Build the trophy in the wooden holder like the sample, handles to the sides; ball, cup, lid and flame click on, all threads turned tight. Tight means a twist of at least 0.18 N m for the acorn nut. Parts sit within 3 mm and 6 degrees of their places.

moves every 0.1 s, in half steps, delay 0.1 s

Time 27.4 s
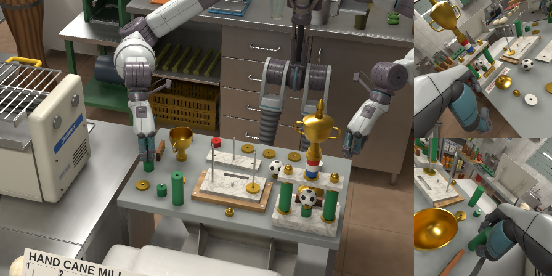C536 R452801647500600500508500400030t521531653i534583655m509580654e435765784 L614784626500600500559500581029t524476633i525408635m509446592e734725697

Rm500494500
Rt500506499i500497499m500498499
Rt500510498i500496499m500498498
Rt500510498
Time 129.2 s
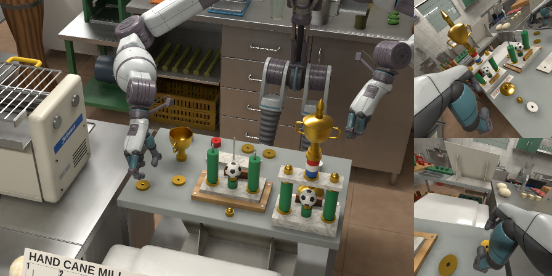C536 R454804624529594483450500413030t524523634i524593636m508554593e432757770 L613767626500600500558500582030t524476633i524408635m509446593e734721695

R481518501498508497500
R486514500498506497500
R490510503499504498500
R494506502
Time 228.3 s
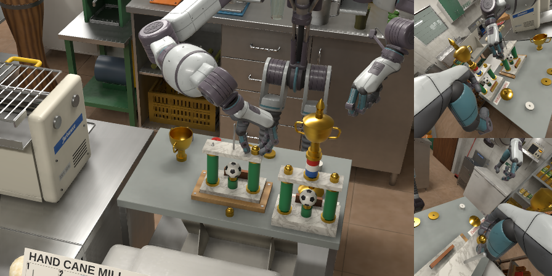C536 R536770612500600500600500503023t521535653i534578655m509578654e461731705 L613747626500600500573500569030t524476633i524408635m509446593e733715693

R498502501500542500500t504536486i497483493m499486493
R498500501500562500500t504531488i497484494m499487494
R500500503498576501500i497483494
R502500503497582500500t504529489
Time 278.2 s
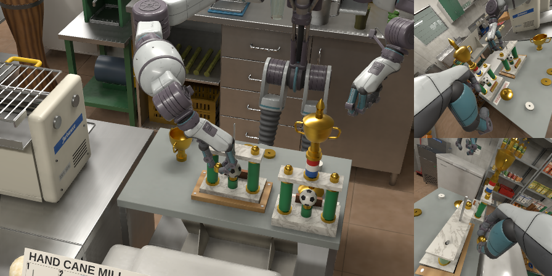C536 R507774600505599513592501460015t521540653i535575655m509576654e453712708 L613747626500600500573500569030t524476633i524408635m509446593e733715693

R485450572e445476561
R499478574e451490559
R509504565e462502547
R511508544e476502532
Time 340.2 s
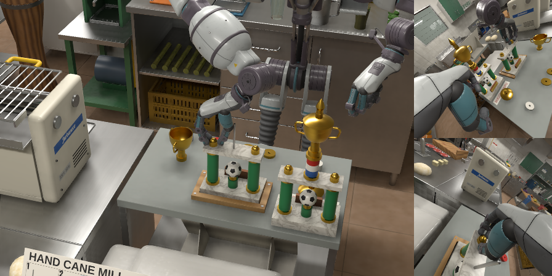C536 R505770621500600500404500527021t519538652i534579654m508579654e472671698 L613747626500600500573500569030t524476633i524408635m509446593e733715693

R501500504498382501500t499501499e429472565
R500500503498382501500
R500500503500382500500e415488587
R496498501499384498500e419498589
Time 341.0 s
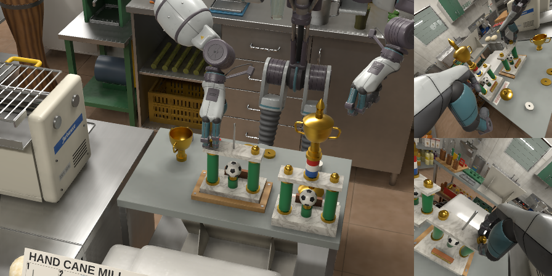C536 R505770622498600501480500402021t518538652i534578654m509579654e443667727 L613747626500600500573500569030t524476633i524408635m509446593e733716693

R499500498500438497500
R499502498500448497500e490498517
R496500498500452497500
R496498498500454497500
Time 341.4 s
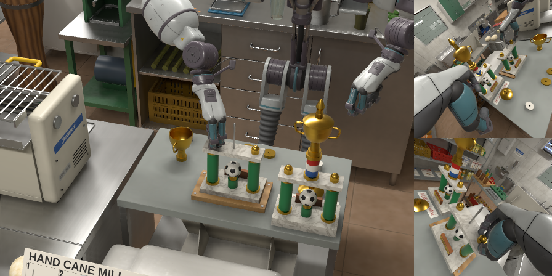C536 R505770622498600500525501403020t518538652i534578654m509579654e440666733 L613747626500600500573500569030t524476633i524408635m509446593e733715693

R498500497500456497500e475552510
R499500496500454497500e463590514
R496504498500450497500e466606511
R496500498500448497500
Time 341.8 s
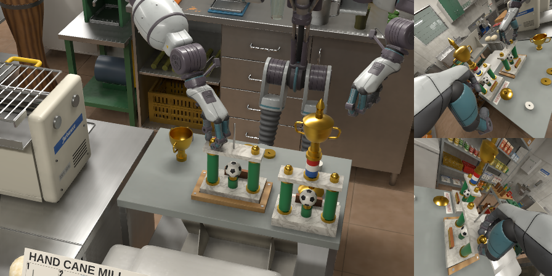C536 R505770622498600500557501418021t518538652i534578654m509579654e435676735 L613747626500600500573500569030t524476633i524408635m509446593e733716693

R497500500502450499500t500502500
R500502500502456499500t500501500
R502500499502474499500
hold
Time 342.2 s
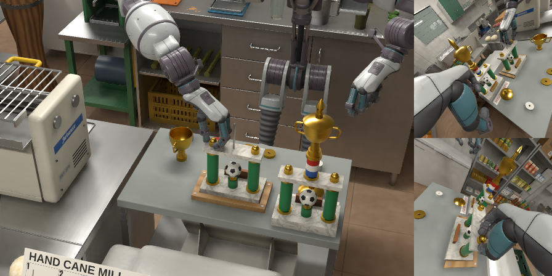C536 R505770622499600499581500441020t518539652i534579654m509579654e433690734 L613747626500600500573500569030t524476633i524408635m509446593e733715693

hold
hold
R500502500t503497501i500502501m501500501
Rm501497501
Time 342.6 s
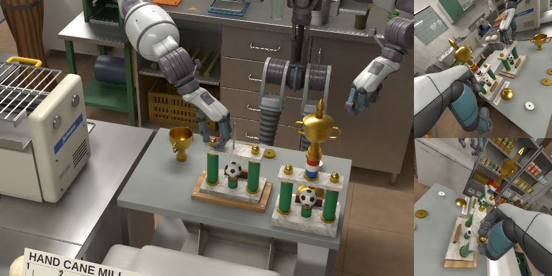C536 R505770622499600500582500442020t518538652i534578654m509579654e433691734 L613747626500600500573500569030t524476633i524408635m509446593e733715693

R500502500
R500502500500504500500t502506499i499496499m500498499
R498500501500522500500t503523494i498488497m499491496
R498500501500542500500t504536486i497481493m498484492
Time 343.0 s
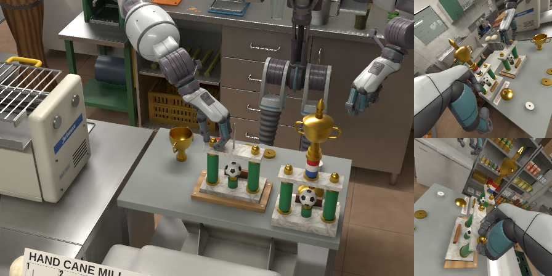C536 R505771622500600500580500440018t521539652i534578654m509577654e433691734 L613747626500600500573500569030t524476633i524408635m509446593e733715693

R501500502500554500500t505538483i497480493m498483492e500444514
R502500499498554501500t506534486i497481493m499484493
R500500497498552501500t509533486e505454507
R499500498500552500500t510531487i497484494m500485493e499490506
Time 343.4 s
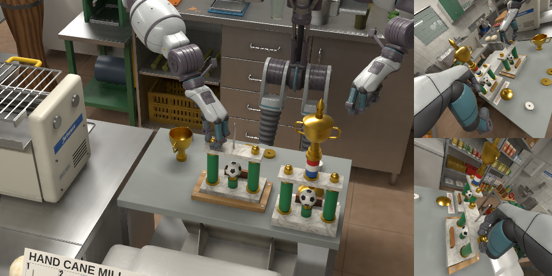C536 R505771622499600500552500415013t516542652i534575654m508576653e433681736 L613747626500600500573500569030t524476633i524408635m509446593e733715693

R499500498500552500500t511527490i497487496m500487495e492524506
R500500500498552501500t512523492i498489496m500489495e491544501
R503500500498560501500t512519494i498490497m500493497e493562493
R504500499500574500500t513516495i497491497m500495498e501576480
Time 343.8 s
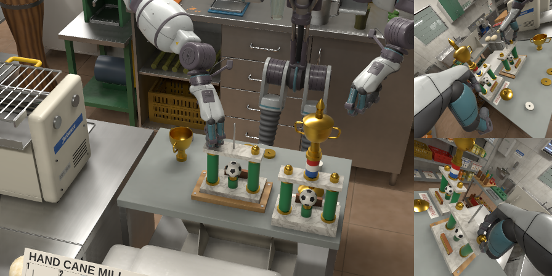C536 R505771622500600500517500401011t514543651i535576654m509573653e432684737 L613747626501600500573500569030t524476633i524408635m509446593e733715693

R504498499500582500500t514513497i497493498m500496499
R502498499500560503500t514512497m500496498
R502500499500526503500t511514496m499494497
hold
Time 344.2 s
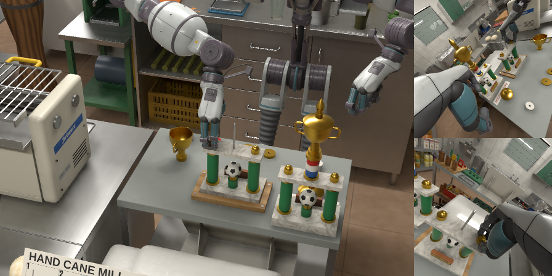C536 R505770622500600499471499404014t518541652i534576654m509574653e433694732 L613747626500600500573500569030t524476633i524408635m509446593e733716693

Rt511517495i498491497
R503500498t509515495m500497499
Rt504506499i499496499m500499500
R503498498t500499500i500501500m500501500
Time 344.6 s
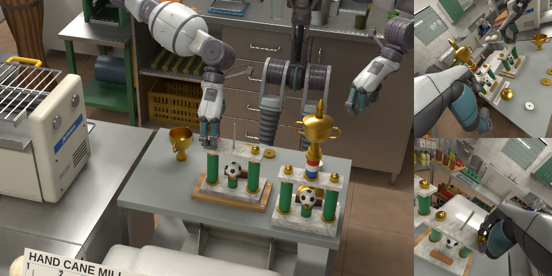C536 R505770622500600499470499405013t518541652i534577654m508572652e434694732 L613747626500600500573500569030t524476633i524408635m509446593e733716693

Rm500502500
R504498499502498499500t501500500i500501500
R503498500503472500500t501500500i500501500m500502500
R502500499503440500500t501499500i500502500m500503500e483490532
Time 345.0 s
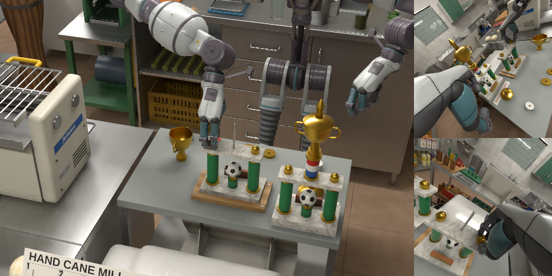C536 R505770622500600500473500404018t517538652i534578655m508574652e434694732 L613747626500600500573500569030t524476633i524408635m509446593e733716693

R500500500500426500500t501498500i500503500m500503500
R498498501499432498500t501498499i500502500e485492528
R497504502502438499500m500501500
R497502500502440499500t501499500m501501501
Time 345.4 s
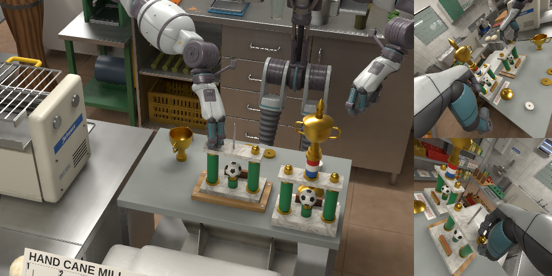C536 R505770622499600500522500403023t518536652i534581655m508578652e431692738 L613747626500600500573500569030t524476633i524408635m509446593e733715693

R498498497500440497500t501499501m501502501
R499500498502442499500
R500502500502442499500t501500501m500502501e505552489
R500502500503440498500t502500500e508578484
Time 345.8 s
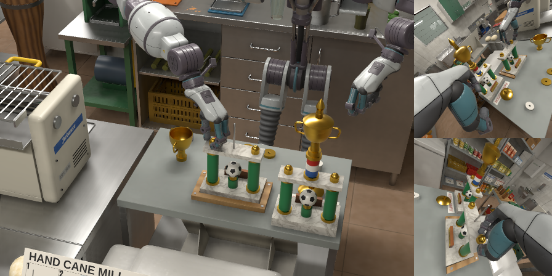C536 R504770622498600499561500421025t519535653i534581655m509579653e430695738 L613747626500600500573500569030t524476633i524408635m509446593e733716693

R499502498503450498500t502500500e510574483
R500504500502472499500
Rm500501500
hold
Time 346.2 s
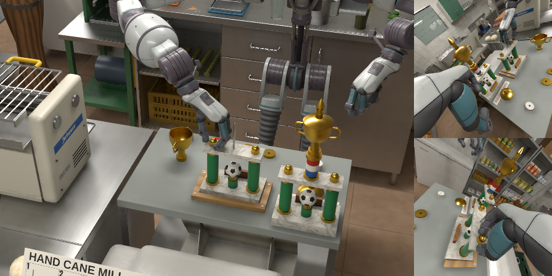C536 R504770622500600500582500442025t521535653i534581655m509580654e432708736 L613747626500600500573500569030t524476633i524408635m509446593e733716693

hold
hold
Ri500499500
R499502498t500503500i500496500m500496500
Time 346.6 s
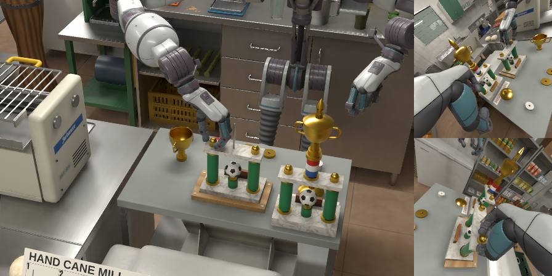C536 R505770622499600500581500442026t521535653i534581655m509581654e432708735 L613747626500600500573500569030t524476633i524408635m509446593e733715693

Rt500504500i500495500
R500502500500504500500i499500500m500496500
R501502502500526500500t500503501i500501500m500497501
R500500503500552500500t501505499i499495499m500498499
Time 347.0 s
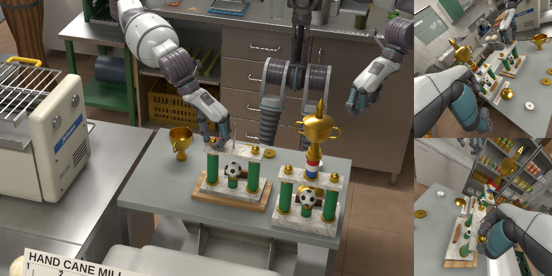C536 R505770622499600500579500439019t521538653i534578655m509577654e432708735 L613747626500600500573500569030t524476633i524408635m509446593e733715693

R498500501500564500500t503520494i499488497m500492496
R500502500497564500500t504530488i497481494m499486493
R500502500497564500500t504523491i497486495m499489495e494518512
R500500500498564501500t506516495i498491497m499492497e501552504
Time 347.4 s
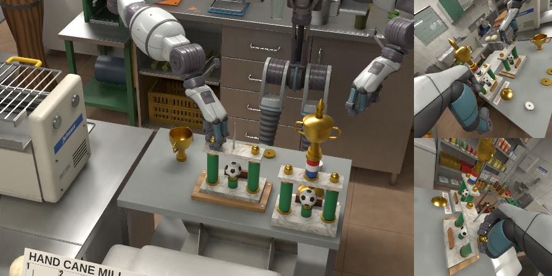C536 R505770622500600500545500411014t517542652i534576654m509576654e429704740 L613747626500600500573500569030t524476633i524408635m509446593e733715693

R502500499498570501500t508510497i498494498m500495498e510574493
R500500497500580503500t510513497i498493498m500495498e524590478
R502500499500590503500t511516495i498491497m500495498e533576460
R499498498498568501500t508518494i498490497m500493497
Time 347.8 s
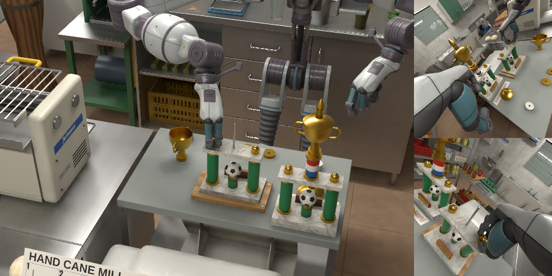C536 R505771622501600500492500400014t519541652i534575654m508575653e431718739 L613747626500600500573500569030t524476633i524408635m509446593e733715693

R499498498500532503500t507519494
Rt509520493m500491496
hold
Rt509517495i498492498m499492497
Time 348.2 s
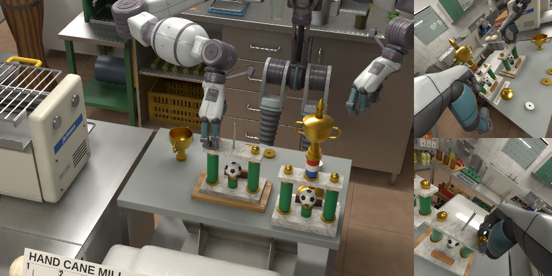C536 R506770622500600500470500405015t518541652i534575654m509576654e435723734 L613747626500600500573500569030t524476633i524408635m509446593e733715693

R497500500500500500500t504508498i499496499m500496499
Rt499500500i500499500m500501500
Rt499500500i500500499
Rt499500500m500501500
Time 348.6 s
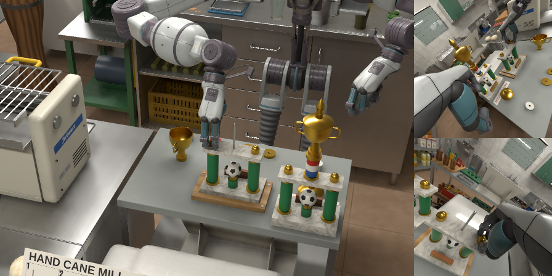C536 R505770622500600499470499405017t518539653i535576655m509577654e434723734 L613747626500600500573500569030t524476633i524408635m509446593e733715693

Rt500500499i500501500m500501500
Rt500499500i500502500m500502500
Rt500498500i499502500m500503500
Rt500497500m500502500
Rt501498500i500502500
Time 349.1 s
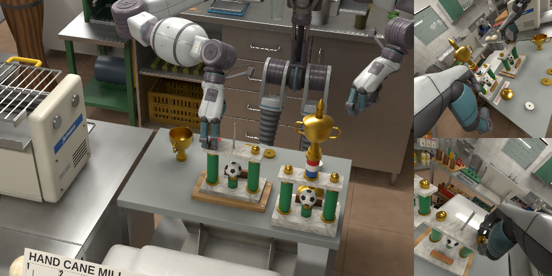C536 R505770622500600500470500405022t517537652i534579654m509579654e435723734 L613747626500600500573500569030t524476633i524408635m509446593e733715693

Rt503499500i500502500m500501500
hold
Rt503499501m500501501
R500498500500474500500
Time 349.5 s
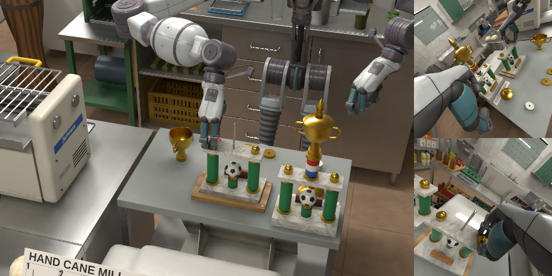C536 R505771622500600500470500405025t520536652i534581654m509580654e435723734 L613747626500600500573500569030t524476633i524408635m509446593e733715693

R498500501501440502500
R496500501500420500500e475474537
R496500501500420497500
R494502499500426497500
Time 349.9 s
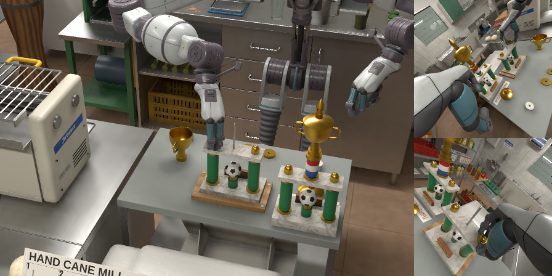C536 R505770622499600500514500401026t522535653i534581654m509581655e431721739 L613747626500600500573500569030t524476633i524408635m509446593e733715693

R498502497502428499500
R498502497499448498500
hold
hold
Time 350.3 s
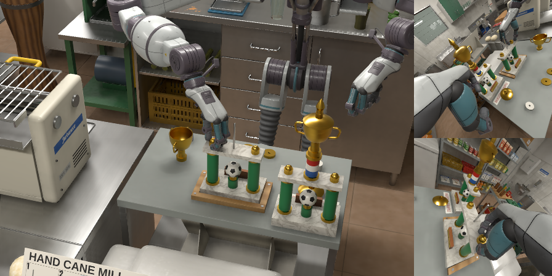C536 R505770622499600499553500415026t522535653i534581654m509581655e430720741 L613747626500600500573500569030t524476633i524408635m509446593e733715693

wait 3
Rt499499500
hold
hold
Rt499502500i499499500m500497500
Rt499505500i499496500m500495500
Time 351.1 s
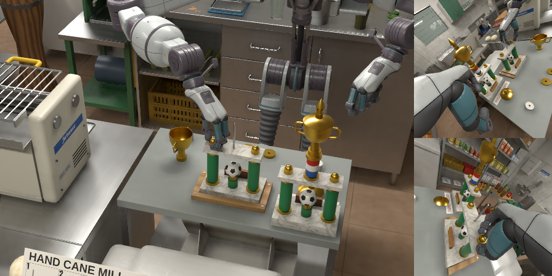C536 R505770622500600500553500415025t522535653i534581654m509581655e430720741 L613747626500600500573500569030t524476633i524408635m509446593e733715693

Ri500496500m500494500
R500502500500498500500t500505500i500501500m500494500
Rt500505500m500500499
Rt501510497i499494498m500494497
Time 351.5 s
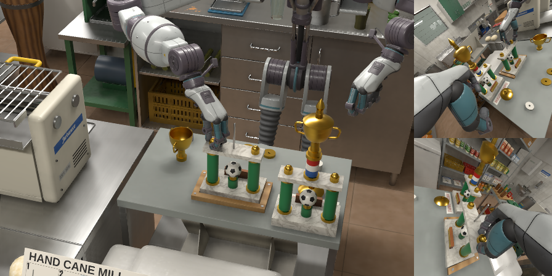C536 R505770622500600500554500416019t521538654i534580655m509576655e430720741 L613747626500600500573500569030t524476633i524408635m509446593e733715693

Rt503526490i498486496m499487493
Rt505539482i497479493m498479490
Rt505540482i497479493m498479490
hold
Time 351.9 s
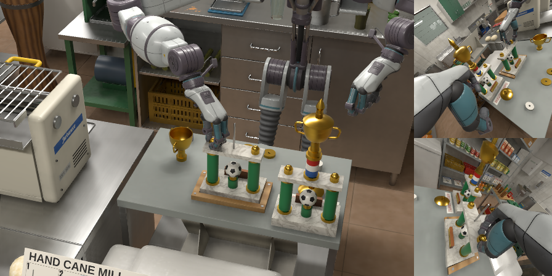C536 R505771622500600500554500416014t521542652i533578654m508574654e430720741 L613747626500600500573500569030t524476633i524408635m509446593e733715693

Rt506539482
Ri497479492
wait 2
R502502499501506502500
R502502499501524502500e498490501
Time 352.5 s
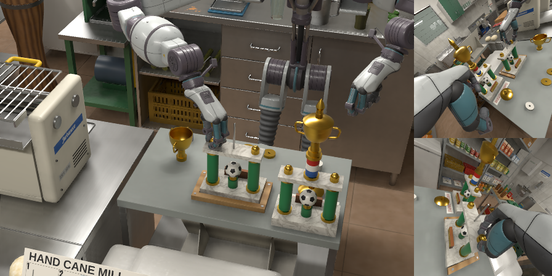C536 R505771622500600499554500416013t521542653i534577654m508574654e430720741 L613747626500600500573500569030t524476633i524408635m509446593e733715693

R503502500500538500500
R504502499500544500500m500488494
R504502499500548500500
R504500499500548500500
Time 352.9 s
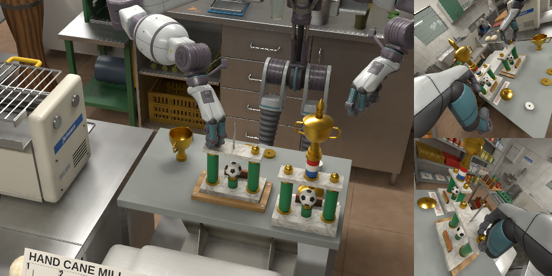C536 R504771622500600500529500404010t517543652i535576654m507570652e430719741 L613747626500600500573500569030t524476633i524408635m509446593e733715693

R504500499500548500500
R503500498500550500500e511500477
R503500498501550502500t516537483i495480492m500485493
R503500498501548502500
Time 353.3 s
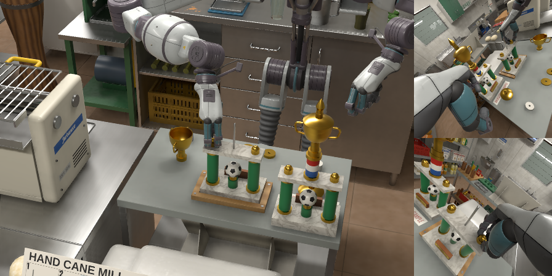C536 R505771622500600500494500400007t511545651i535575654m507571653e431720739 L613747626500600500573500569030t524476633i524408635m509446593e733715693

R503500498500544500500t520536483
R504500499500526500500
hold
Rt521536483i496479491
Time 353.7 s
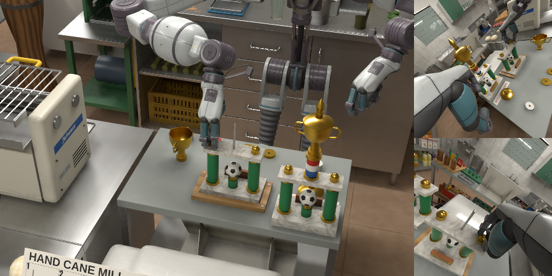C536 R505771622500600499471500404007t511546650i534576654m508571653e434721734 L613747626500600500573500569030t524476633i524408635m509446593e733715693

R502500499501502502500
Rt522536483
R503500498
Rt515525491i496485495m500491496
R503498498t504506499i499496499m500498499
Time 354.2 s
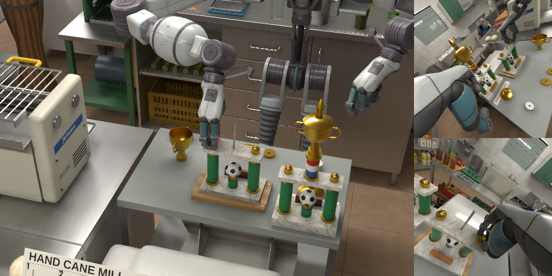C536 R505771622499600500471499404008t512545651i535576654m508570653e434721734 L613747626500600500573500569030t524476633i524408635m509446593e733715693

Rt500499500i500501500m500501500
R503498498
R503496498500498500500i500501500m500501500
R502496499500488500500t501500500i500501500m500501500
R502498499500474500500t502497500i500504500m500504500e489488515
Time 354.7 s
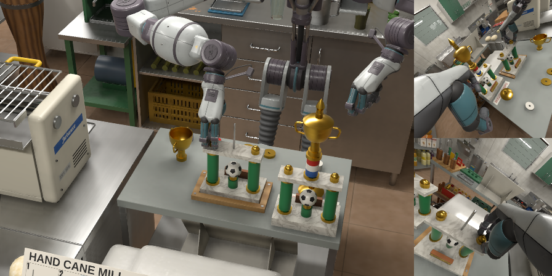C536 R505771622499600500471500404012t510543651i535578654m508572653e434721734 L613747626500600500573500569030t524476633i524408635m509446593e733716693

R500498500500448500500t506492501i499506500m500508500e481474528
R500498500502428499500t510491501m501509500
R498500501502422499500t509494502i499502501m501507501
R494504499500426497500t504499501i500499500m501502501e488492518
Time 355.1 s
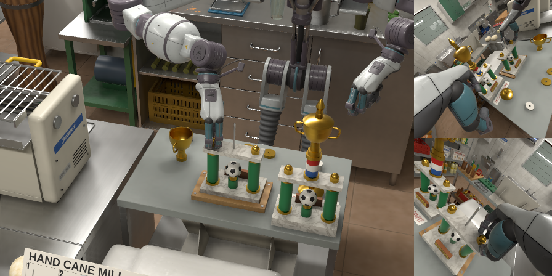C536 R505770622499600500506500400026t517536652i534583654m508580653e431717739 L613747626500600500573500569030t524476633i524408635m509446593e733715693

R496502498500428497500t501501501i500498500m501499501
R498500497500448497500i500498500
R499500498500476497500m500499500
hold
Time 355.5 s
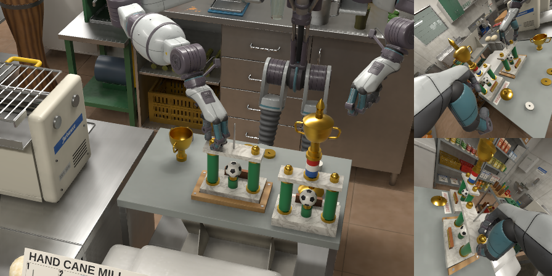C536 R505770622499600500552500415027t521534653i534582654m509582655e430716740 L613747626500600500573500569030t524476633i524408635m509446593e733716693

R500500503500500500500
Rt501500500
hold
hold
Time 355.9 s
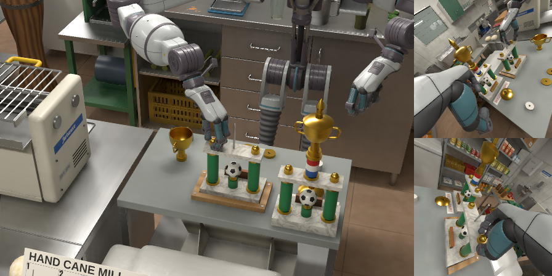C536 R505770622500600500555500416027t521535653i534581655m509581654e430717740 L613747626500600500573500569030t524476633i524408635m509446593e733716693

Rt500502500i500498500m500498500
Rt500505500i500495500m500495500
R500502500i500495500m500495500
Rt500505500i500494500m500495500
R500502500t500504500i499500500m500500499
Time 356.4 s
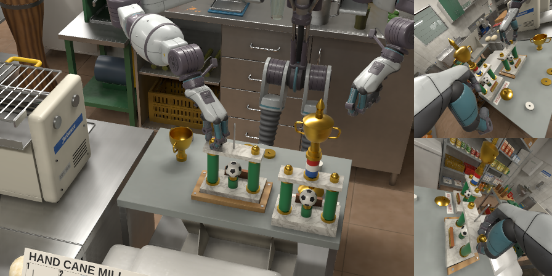C536 R505770622500600500555500416019t522538653i534578655m509578655e430717740 L613747626500600500573500569030t524476633i524408635m509446593e733716693

Rt500508497i499495498m500496498
Rt502524491i498487495m499488495
Rt505538483i497479492m499481491
Rt505540482i496478492m499481491
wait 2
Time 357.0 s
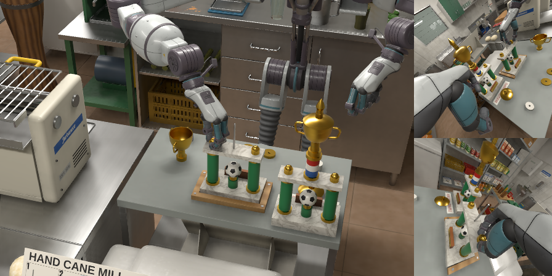C536 R505771622500600500554500416013t522542653i534576654m509575654e430717741 L613747626500600500573500569030t524476633i524408635m509446593e733716693

hold
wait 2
R502502499501504502500
R502502499501520502500
R502502499500536500500
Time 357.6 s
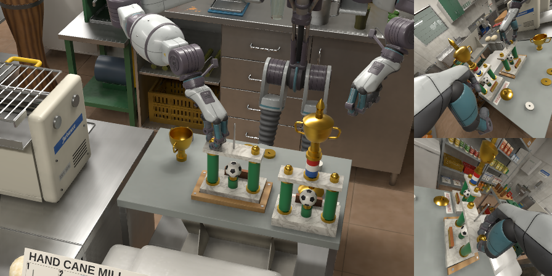C536 R505771622499600500552500414013t522542653i534576654m509575654e430717741 L613747626500600500573500569030t524476633i524408635m509446593e733716693

R500502500500546500500
R499502498500548500500e502494496
R499502498500548500500
R499502498500548500500t511539481m498480490
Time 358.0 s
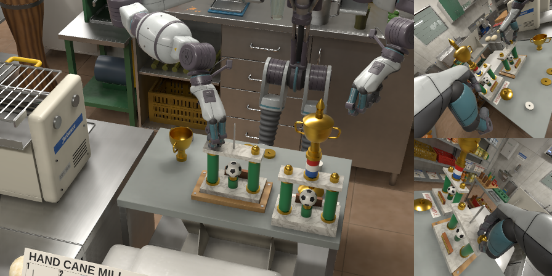C536 R505771622500600499526500403013t516542652i534574654m510576654e430716741 L614747626500600500573500569030t524476633i524408635m509446593e733716693

R496500498500548500500
R495500496500544500500t516539482i497483493m497478490
R495500496501528502500
Rt519539482
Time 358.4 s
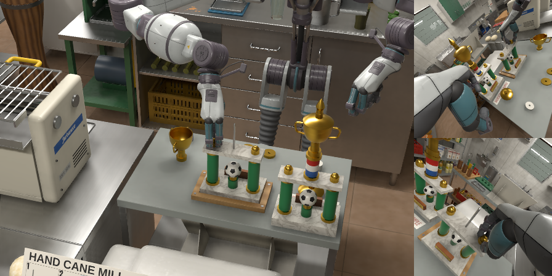C536 R506771622500600499490499400011t512543651i534571653m508576654e431718738 L614747626500600500573500569030t524476633i524408635m509446593e733715693

hold
hold
Rt514528490i496488496m502487494 L487514506501502502500t500500501i500499501
Rt504508498i498496499m501497499 L473528517502502503500
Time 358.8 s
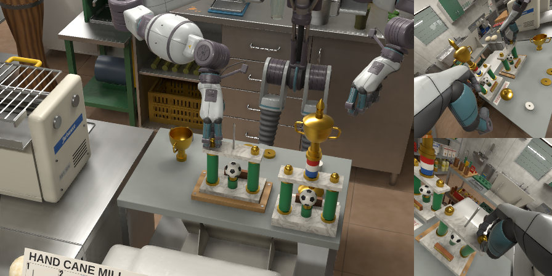C536 R506771622500600499488499401009t514544651i536572654m505574653e432718737 L613747626500600500573500568030t524476633i524408635m509446593e733715693

Rt499499500i499500500m500501500 L458546527504504502500
R499496498m499501500 L445556534504506502500
R497482500t500499500i499501500m500501500 L436564541505506504500
R497464500t501499500e499478498 L432566543505506507500
